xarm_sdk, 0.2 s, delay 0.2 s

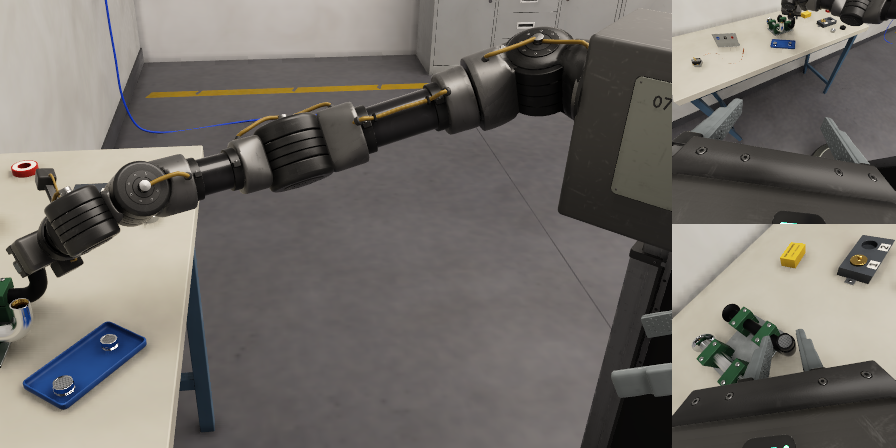R 634 -768 104, -1 -78 -62, -100 1 0, 34. L 512 56 297, 18 -82 -54, -98 -10 -18, 110. Camera 1054 146 717, -67 -53 -52, -63 78 1
right.set_servo_cartesian([633.8, -768.1, 104.3, -180.0, -51.4, -90.5])
right.set_gripper_position(261)
left.set_servo_cartesian([511.8, 56.0, 297.5, -161.8, -55.4, -99.6])
left.set_gripper_position(850)

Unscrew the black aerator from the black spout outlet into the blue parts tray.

right.set_servo_cartesian([633.9, -769.1, 104.8, -180.3, -51.6, -90.1])
right.set_gripper_position(0)
left.set_servo_cartesian([511.6, 55.6, 297.5, -161.8, -55.5, -99.6])
